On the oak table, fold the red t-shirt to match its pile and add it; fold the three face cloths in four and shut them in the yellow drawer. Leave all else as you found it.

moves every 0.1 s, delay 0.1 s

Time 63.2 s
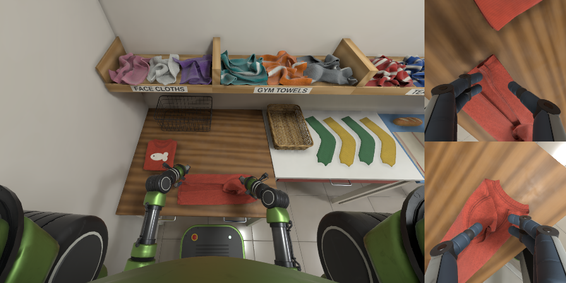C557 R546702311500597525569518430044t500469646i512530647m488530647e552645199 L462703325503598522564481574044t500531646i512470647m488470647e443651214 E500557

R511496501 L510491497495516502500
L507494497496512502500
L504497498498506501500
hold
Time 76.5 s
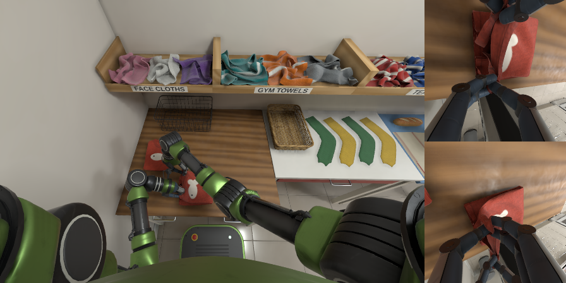C557 R461702331541589479590457498000t500486643i512500645m488497645e516639281 L459702303535594500594465498000t500497643i512494647m488485644e451653221 E500557

R491528500500500497500 L491529499499501498500
R494527499500500497500 L493527499500500498500
R496522499 L496523499500500498500
R499517499501500498500 L498517499
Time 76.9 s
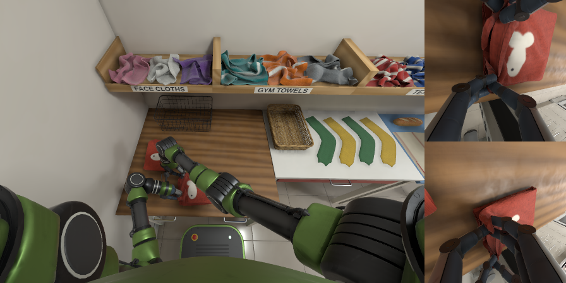C557 R459713331545587479588453499000t500486643i512500645m488497645e510633286 L456713303538593499593462498000t500497643i512494647m488485644e453654226 E500557

R500509499 L500510499
R501504499
hold
hold
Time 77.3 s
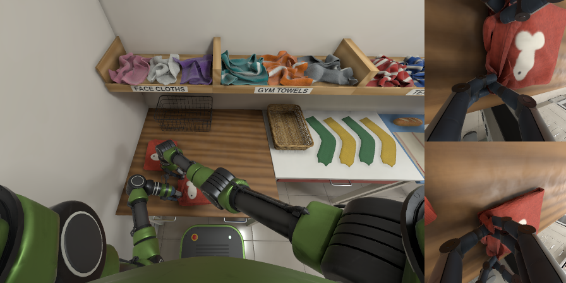C558 R457717331547586479587452498000t500486643i512500645m488497645e506629287 L455717303539592499592461497000t500497643i512494647m488485644e451654227 E500557

hold
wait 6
R499498499500500502500 L499499499499500501500
R497497499500500503500 L497498499
R495497500500500504500 L494497500498500502500
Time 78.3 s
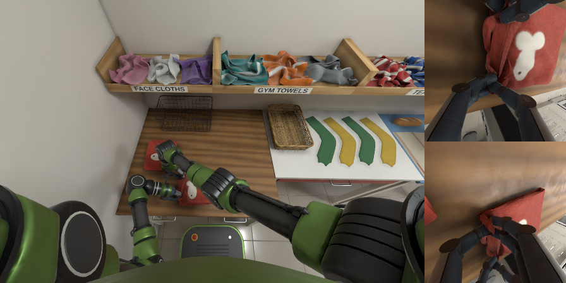C557 R458718331546586480588452498000t500486643i512500645m488497645e507630288 L456718303539592499592461498000t500497643i512494647m488485644e453655227 E500557

R493496500500500505500 L492496500498501503500
R491496500500500507500 L490496500498501504500
R489496499500500508500 L489497499497501505500
R488497499500500508500 L488498499497501505500
